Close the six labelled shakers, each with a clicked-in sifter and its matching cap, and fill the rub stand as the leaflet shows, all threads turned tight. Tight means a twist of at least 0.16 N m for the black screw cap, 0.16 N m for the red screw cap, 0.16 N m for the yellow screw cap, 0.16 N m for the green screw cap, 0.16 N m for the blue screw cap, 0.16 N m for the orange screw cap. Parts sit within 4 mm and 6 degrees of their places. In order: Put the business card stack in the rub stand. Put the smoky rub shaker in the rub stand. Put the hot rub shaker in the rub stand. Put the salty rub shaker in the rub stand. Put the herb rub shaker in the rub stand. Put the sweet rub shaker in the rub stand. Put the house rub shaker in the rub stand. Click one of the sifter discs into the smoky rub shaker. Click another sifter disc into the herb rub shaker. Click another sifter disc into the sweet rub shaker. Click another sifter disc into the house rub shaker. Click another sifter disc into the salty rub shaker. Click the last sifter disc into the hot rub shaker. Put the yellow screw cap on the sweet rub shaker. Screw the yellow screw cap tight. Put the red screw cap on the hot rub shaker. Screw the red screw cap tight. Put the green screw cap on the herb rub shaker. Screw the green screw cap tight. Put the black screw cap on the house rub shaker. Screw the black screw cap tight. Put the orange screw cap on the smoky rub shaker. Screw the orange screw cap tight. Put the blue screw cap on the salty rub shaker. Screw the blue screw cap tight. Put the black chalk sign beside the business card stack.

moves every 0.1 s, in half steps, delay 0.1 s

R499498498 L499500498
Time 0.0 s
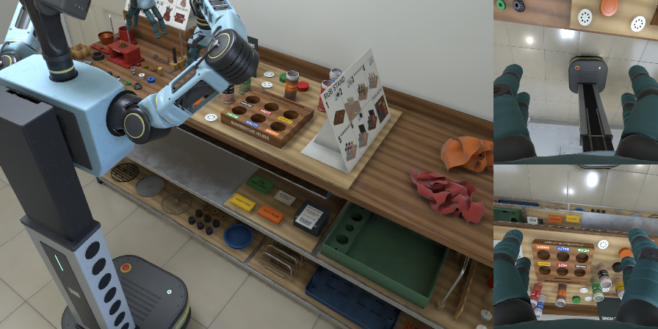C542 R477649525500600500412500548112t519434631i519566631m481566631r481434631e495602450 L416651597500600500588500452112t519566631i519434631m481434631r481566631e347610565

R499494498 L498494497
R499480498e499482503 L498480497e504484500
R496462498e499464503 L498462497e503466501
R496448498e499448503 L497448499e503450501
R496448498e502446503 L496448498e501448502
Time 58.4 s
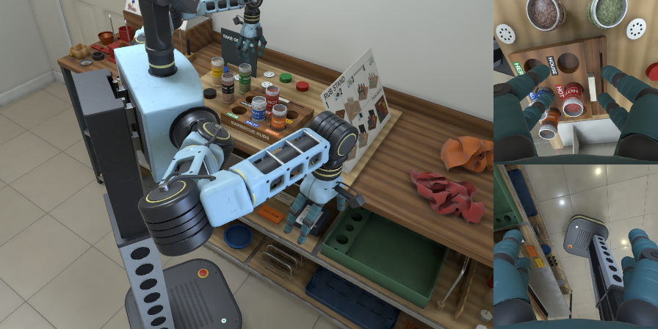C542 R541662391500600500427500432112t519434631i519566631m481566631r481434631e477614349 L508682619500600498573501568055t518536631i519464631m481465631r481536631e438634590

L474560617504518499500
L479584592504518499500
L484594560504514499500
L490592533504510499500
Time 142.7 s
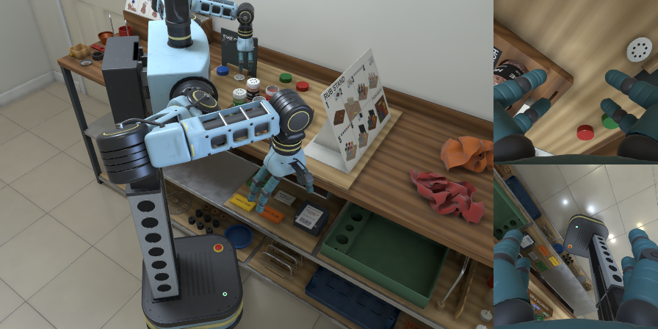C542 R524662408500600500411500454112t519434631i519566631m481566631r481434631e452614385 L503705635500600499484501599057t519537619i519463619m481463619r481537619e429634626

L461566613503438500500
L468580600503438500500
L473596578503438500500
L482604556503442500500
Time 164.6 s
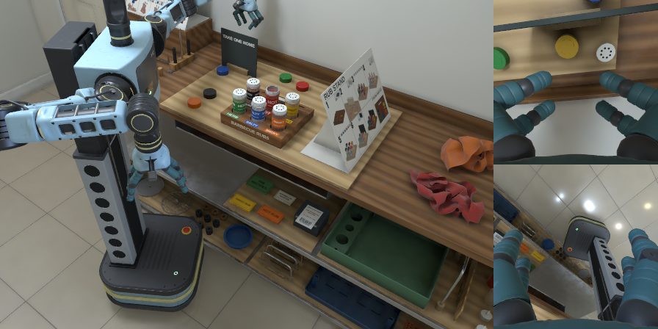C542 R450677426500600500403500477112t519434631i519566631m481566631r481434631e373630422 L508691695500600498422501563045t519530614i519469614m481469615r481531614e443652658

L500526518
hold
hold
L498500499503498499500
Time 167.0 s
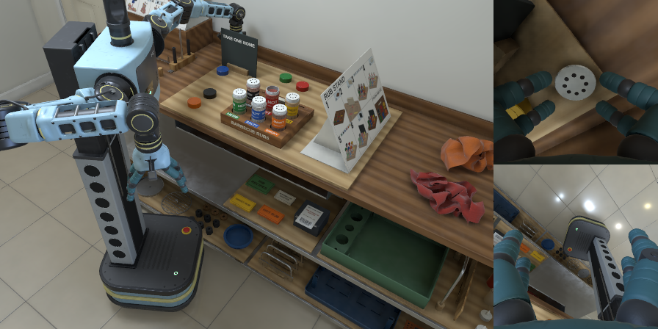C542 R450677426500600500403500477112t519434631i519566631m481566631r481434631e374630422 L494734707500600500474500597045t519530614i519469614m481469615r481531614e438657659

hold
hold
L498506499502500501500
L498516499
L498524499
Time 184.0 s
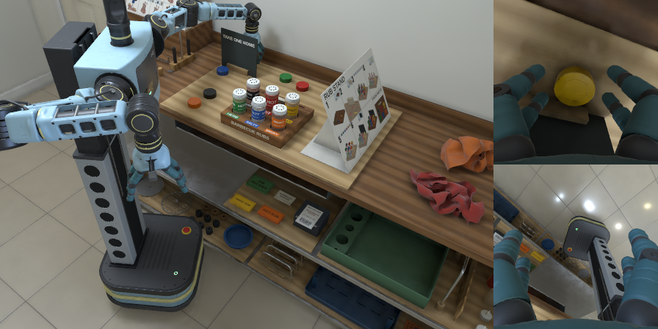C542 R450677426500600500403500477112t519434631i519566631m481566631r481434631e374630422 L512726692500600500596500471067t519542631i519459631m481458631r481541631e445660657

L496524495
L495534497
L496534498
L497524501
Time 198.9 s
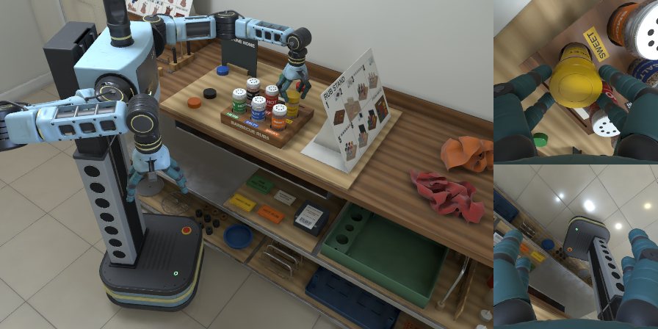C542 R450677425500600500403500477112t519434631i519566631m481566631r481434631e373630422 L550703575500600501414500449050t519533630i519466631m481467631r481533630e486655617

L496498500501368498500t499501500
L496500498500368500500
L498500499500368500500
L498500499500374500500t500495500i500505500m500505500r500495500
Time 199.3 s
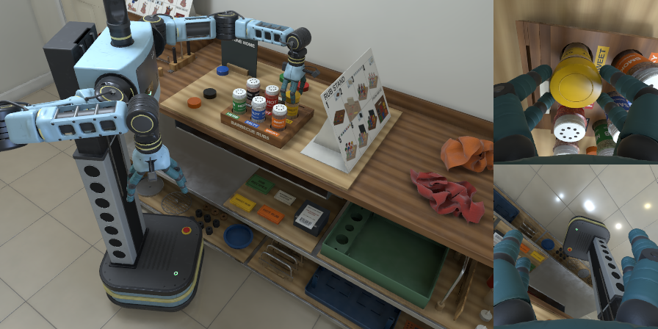C542 R450677425500600500403500477112t519434631i519566631m481566631r481434631e373630422 L549703574500600500469501405051t518534631i519466631m481467631r481534631e486656617

L497500501501408498500t500490500
L497500501501446498500t500495500r500495500
Lt500501500i500499500m500500501r500495500
Lr500495500
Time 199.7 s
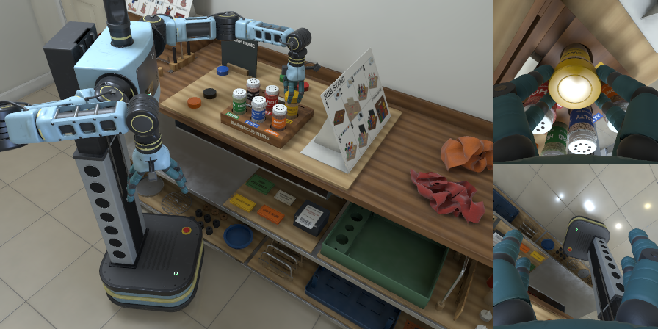C542 R450677425500600500403500477112t519434631i519566631m481566631r481434631e373630422 L550703574501600501517501402046t518530631i519468631m481469631r481529631e486656617

Lt500493499i500509499m500509498r500491498
Lt500480495i500528492m500528491r500474491
Lt500470489i500543481m500543480r500459479
L499500502500508500500t500469487i500545477m500545477r500456476
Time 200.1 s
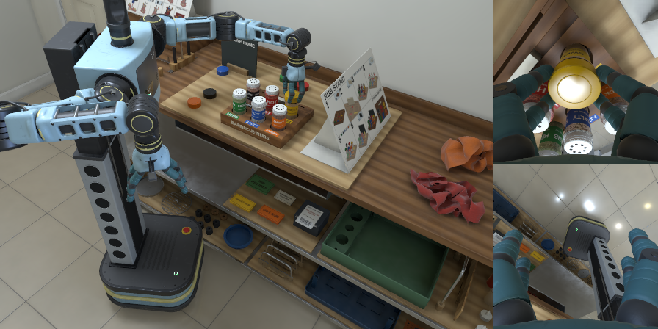C542 R450677425500600500403500477112t519434631i519566631m481566631r481434631e373630422 L550703574501600501518501402041t519528630i519470631m481471631r481526631e486656617

L496502503500540500500t500471488
L496506503500580500500r500458477
L498508504499610502500t499472489i500544478
L498512504499624502500m500543478
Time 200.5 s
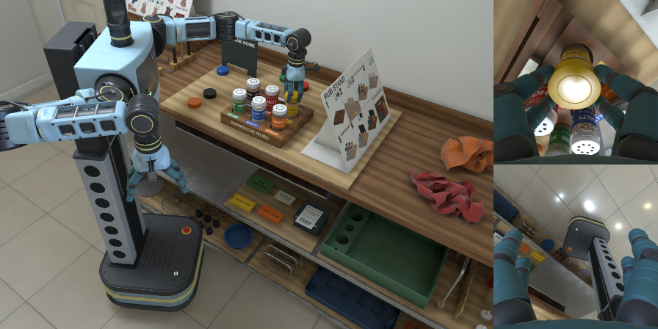C542 R449677425500600500403500477112t519434631i519566631m481566631r481434631e373630422 L549703574501600501486501401040t520527630i519470631m481472631r481525630e486656617

L500514504499630502500
L500516504500632500500
L500516504499634502500
L500516504499634502500
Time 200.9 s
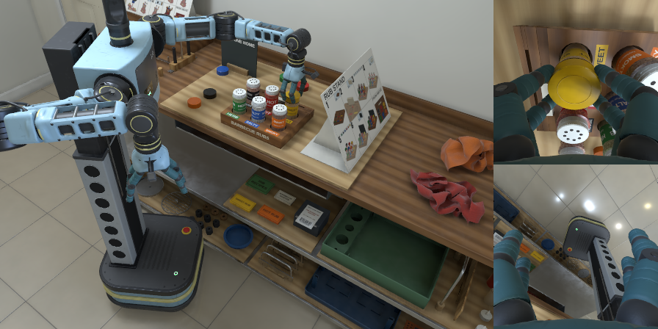C542 R449677425500600500403500477112t519434631i519566631m481566631r481434631e373630422 L549703574501600501432501427040t520527630i519470631m481472631r481525630e486655617

L502516505499634502500
L502516505499628502500
L500514504499594502500
L501514503499556502500
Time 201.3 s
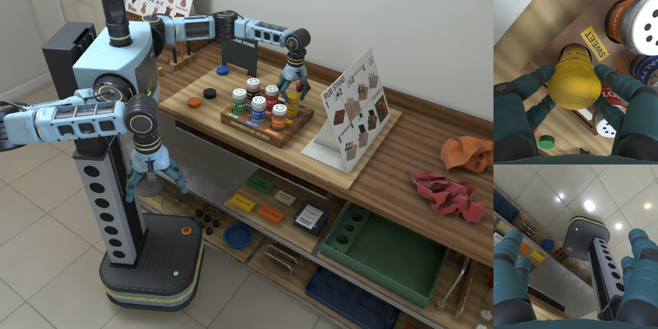C542 R449677425500600500403500477112t519434631i519566631m481566631r481434631e374630422 L550704575501600500401501488040t520527630i519470631m481472631r481525630e486655617

hold
hold
hold
hold
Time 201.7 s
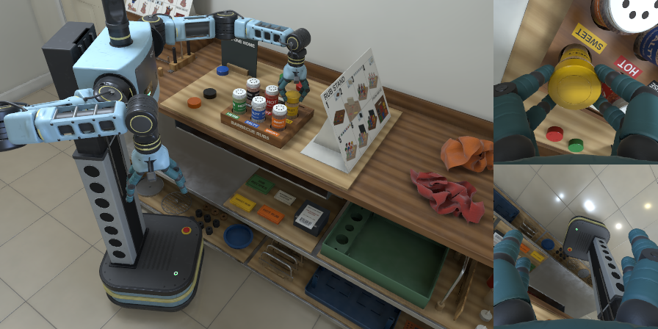C542 R449677425500600500403500477112t519434631i519566631m481566631r481434631e374630422 L550704575501600500400501504040t520527630i519470631m481472631r481525630e486655617

Lt499478492i500535486m500534486r500467485
Lt500492498i500513497m500512497r500488497
Lt500501500i500499500m500499500r500501500
Lt500503500i500497500m500497500r500503500
Lt500504500i500496500m500496500r500504500
hold
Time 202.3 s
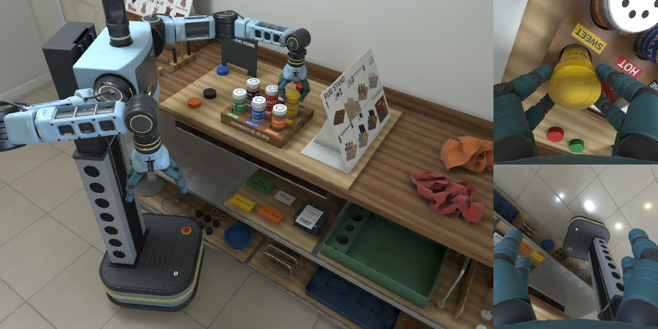C542 R450677425500600500403500477112t519434631i519566631m481566631r481434631e374630422 L550705575500600500400500505047t520530630i519467631m481468631r481529631e486656617

Lt500502500r500502500
Li500501500
L496494503t499506500i500496500m500495500r500508500
L496472503500498500500t499507501i500495500m500493500r500509500
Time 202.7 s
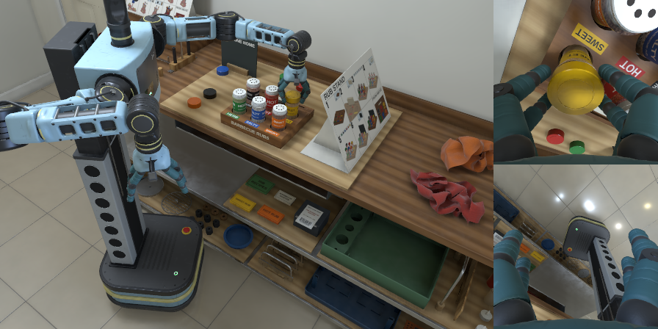C542 R450677425500600500403500477112t519434631i519566631m481566631r481434631e373630422 L550705575500600500400500505050t520532630i519466631m481467631r481531630e486656617

L497444505500492500500t499507501
L497428510500462500500
L493426519500428500500
L491436531500400500500
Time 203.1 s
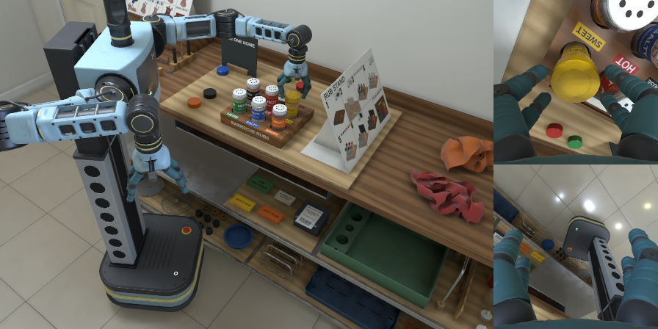C542 R450677425500600500403500477112t519434631i519566631m481566631r481434631e373630422 L550698575500600500400500495062t519539631i519461631m481461631r481539630e486652618

L489450544500386500500
L486466558500382500500
L484480571500380500500r500501501
L481494580500380500500i500499501
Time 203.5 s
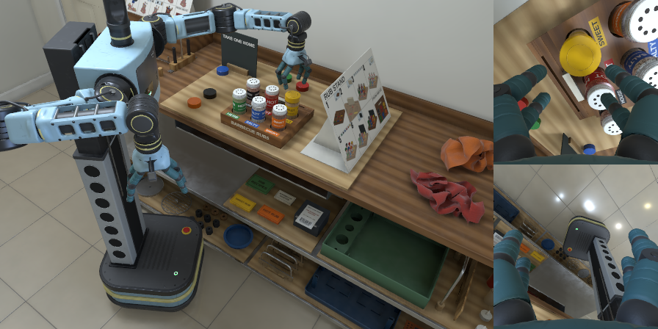C542 R450677425500600500403500477112t519434631i519566631m481566631r481434631e373630422 L548690582501600500420501439063t519540631i519461630m481460631r481539630e483650623

L480506587500380500500
L479516590500382500500
L478522592500380500500
L479526590500380500500
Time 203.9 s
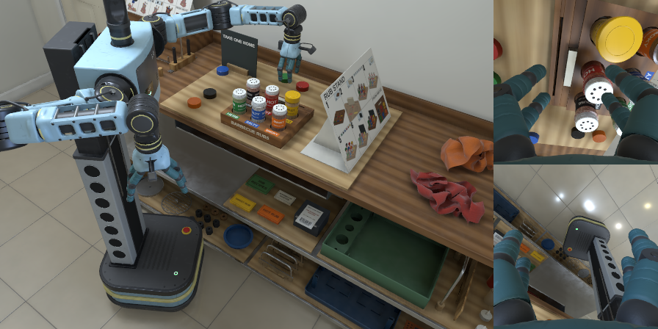C542 R450677425500600500403500477112t519434631i519566631m481566631r481434631e373630422 L546691595501600500473500404064t519540631i519460631m481460631r481540631e478651632

L479528590499380502500
L480528588499380502500
L479528586499382502500
L481526580502382501500
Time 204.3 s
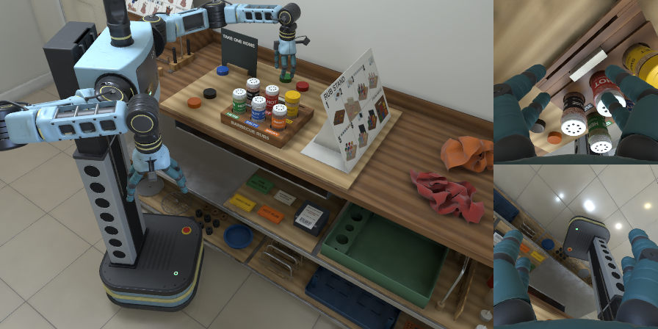C542 R450677425500600500403500477112t519434631i519566631m481566631r481434631e373630422 L543695609500600500538500407064t519540631i519460631m481460631r481540631e472654639

L483522572502380501500
L485518560500380500500
L488514546500386500500
L492508529500418500500
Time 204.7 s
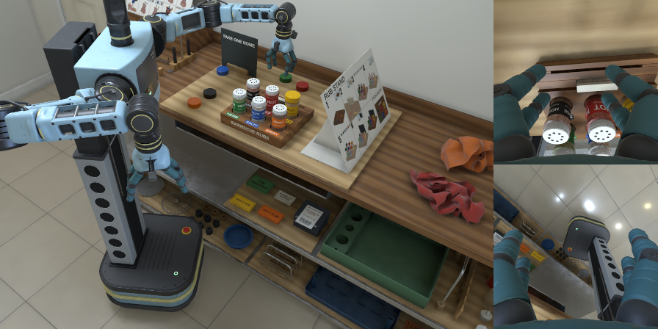C542 R450677425500600500403500477112t519434631i519566631m481566631r481434631e373630422 L540699621500600500590500456064t519540631i519460631m481460631r481540631e468655644

L495504515502452501500
hold
L497500501
hold
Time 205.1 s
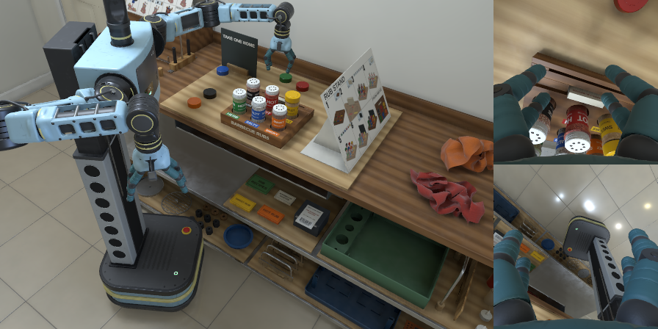C542 R450677425500600500403500477112t519434631i519566631m481566631r481434631e373630422 L540700623500600500597500475064t519540631i519460631m481460631r481540631e467655644

hold
B501500500
B507496500
B517490500
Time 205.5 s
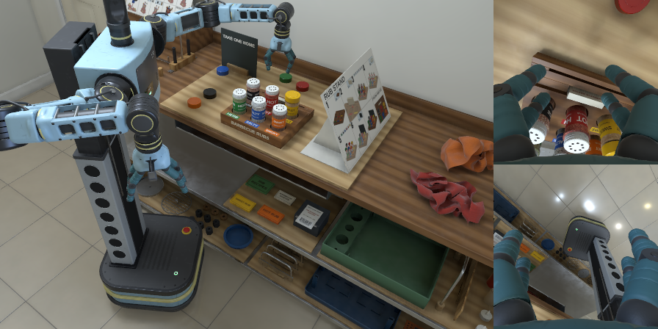C542 R450676425500600500403500477112t519434631i519566631m481566631r481434631e374630422 L540700623500600500597500476064t519540631i519460631m481460631r481540631e468655644

B530482500
B541476500
B549471500
L506502496500500500500 B553469500
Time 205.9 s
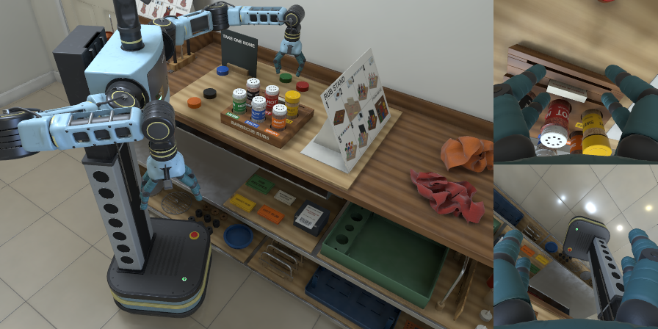C542 R465677414500600500403500477112t519434631i519566631m481566631r481434631e389630411 L555700612500600500597500475064t519540631i519460631m481460631r481540631e483655633

B553468500
B550470500
B543474500
B534480500
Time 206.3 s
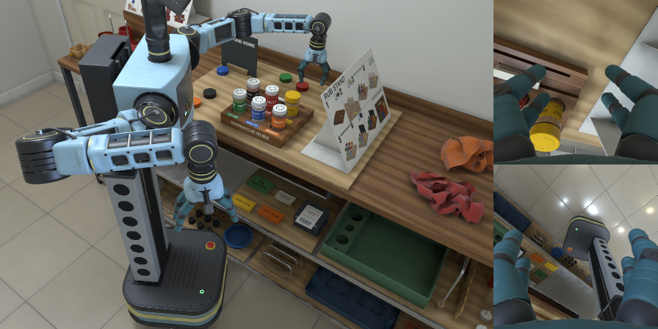C542 R485677400500600500403500477112t519434631i519566631m481566631r481434631e408630397 L575700598500600501597500476064t519540631i519460631m481460631r481540631e502655619

B523487500
hold
L493498505
hold
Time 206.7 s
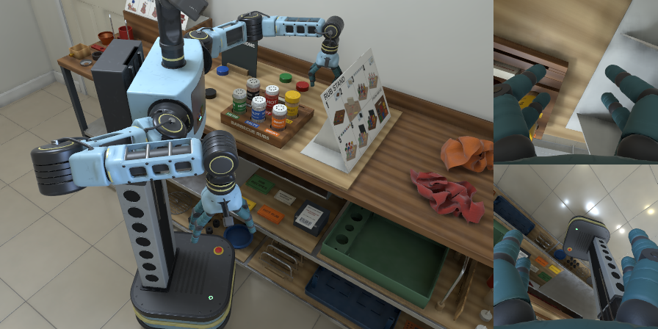C542 R491677396500600500403500477112t519434631i519566631m481566631r481434631e413630394 L581700594500600500597500475064t519540631i519460631m481460631r481540631e507655616

hold
hold
hold
hold
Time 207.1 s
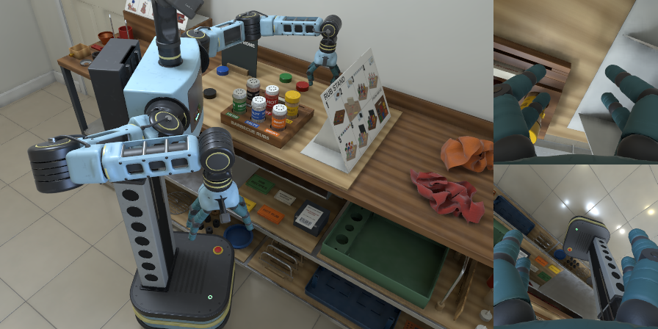C542 R491677396500600500403500477112t519434631i519566631m481566631r481434631e414630393 L581700594500600500597500475064t519540631i519460631m481460631r481540631e507655615

hold
hold
L491502527500478500500
L488508554500454500500
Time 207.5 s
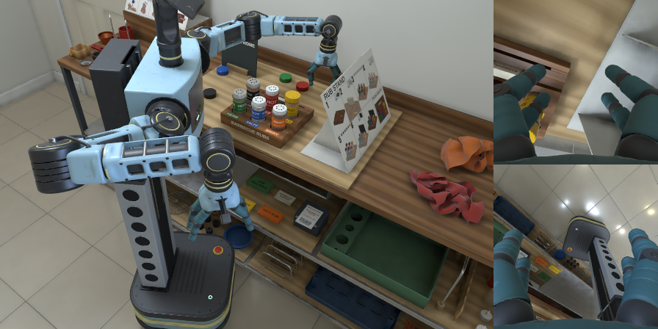C542 R490677397500600500403500477112t519434631i519566631m481566631r481434631e414630393 L580700595500600500597500477064t519540631i519460631m481460631r481540631e507655616

L480514587500436500500
L474518612500428500500
L469520626500426500500
L468522632500426500500
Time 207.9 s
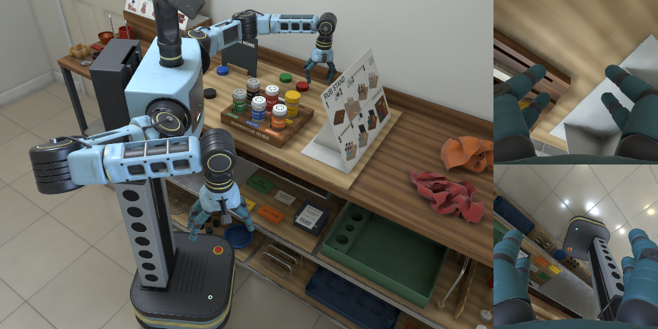C542 R490677396500600500403500477112t519434631i519566631m481566631r481434631e414630393 L577703610500600500599500513064t519540631i519460631m481460631r481540631e501656620

L468528632500426500500
L468536628500426500500
L470548620500426500500
L473562610503428499500
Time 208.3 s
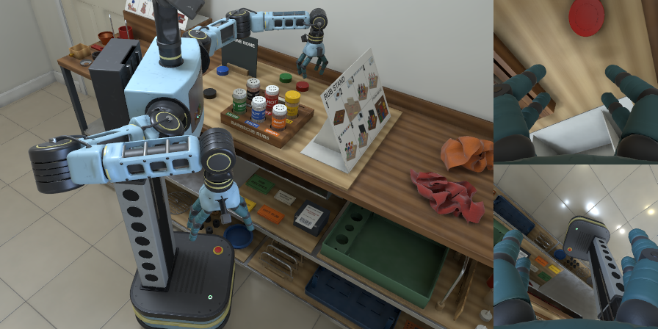C542 R490677397500600500403500477112t519434631i519566631m481566631r481434631e414630393 L572708630500600499586501551064t519540631i519460631m481460631r481540631e496656623

L479576586503444499500
R498500499 L483588563503464499500
L488586537
L493574519
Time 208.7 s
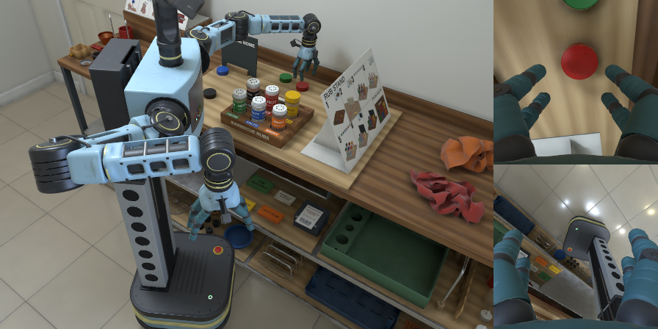C542 R490677397500600500403500477112t519434631i519566631m481566631r481434631e414630393 L570721642500600499570501571064t519540631i519460631m481460631r481540631e496660623

L497550505
hold
hold
hold
